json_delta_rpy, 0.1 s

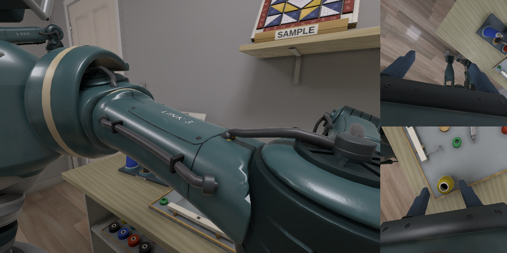R 186 -577 952, 23 30 -92, 80 -59 1, 61. L 494 308 1231, 0 0 -100, 0 -100 0, 110. Base. Camera -224 -430 1217, 96 20 -22, 20 -98 -1

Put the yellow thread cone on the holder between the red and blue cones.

{"right": {"position": {"x": 0.8, "y": 1.1, "z": -3.5}}}
